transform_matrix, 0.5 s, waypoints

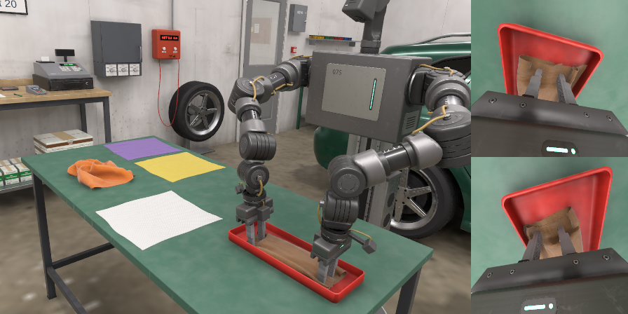R 555 -8 821, -8 8 -99, -100 1 8, 33. L 544 225 820, -8 -9 -99, 100 0 -8, 30. Base. Camera 1288 619 1389, -67 -67 -31, -72 69 5
right matrix: -0.018 -0.997 -0.079 0.555 -0.996 0.011 0.084 -0.008 -0.083 0.080 -0.993 0.821; gripper: 0.033
left matrix: -0.005 0.997 -0.081 0.544 0.996 -0.002 -0.089 0.225 -0.089 -0.082 -0.993 0.820; gripper: 0.030
base: 0.000 0.000 0.000

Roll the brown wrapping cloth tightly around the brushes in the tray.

right matrix: -0.019 -0.994 -0.106 0.556 -0.997 0.011 0.073 -0.008 -0.072 0.107 -0.992 0.817
left matrix: -0.006 0.995 -0.104 0.545 0.998 -0.001 -0.067 0.224 -0.067 -0.104 -0.992 0.816
